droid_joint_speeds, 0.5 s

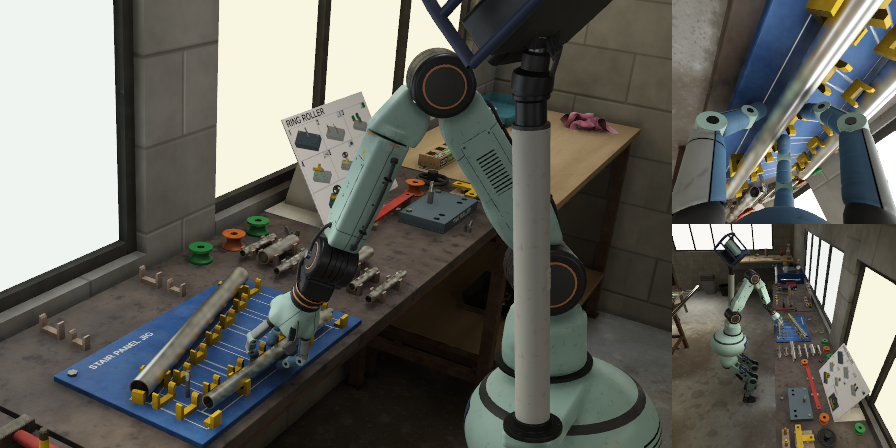R joints -32 20 132 -102 21 130, 394 188 861, 47 -2 -88, 88 0 47, 44, tips 0 -31 147, 25 15 146, -26 15 147. Torso joints 239. Base. Camera -382 1378 1707, 45 -81 -38, -86 -51 7

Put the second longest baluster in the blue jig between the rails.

[-0.03, -0.27, 0.08, 0.53, 0.00, -0.54, 0.85, 0.000, 0.023, -0.009, -0.027, -0.014, -0.010, 0.028, -0.016, -0.012, 0.000, 0.000, 0.000, 0.000]
